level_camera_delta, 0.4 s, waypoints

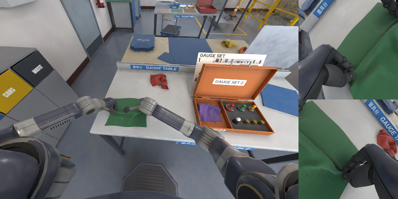R -41 588 366, 0 100 0, -20 0 98, 0, tips 14 38 125, 19 52 126, 4 52 126, -12 47 122, -27 49 109. L -229 589 366, -1 100 0, -32 0 -95, 0, tips 15 -39 125, 22 -51 126, 4 -48 125, -12 -47 122, -28 -49 109. Base. Head 5 52. Camera 606, 0 79 61, 100 0 0

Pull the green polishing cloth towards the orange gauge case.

R516379512508502500500t504530486i500484493m501490495r500500500l500500500 L516378517507502500500t504469485i498518492m501506497r500499500l500500500 B500500500
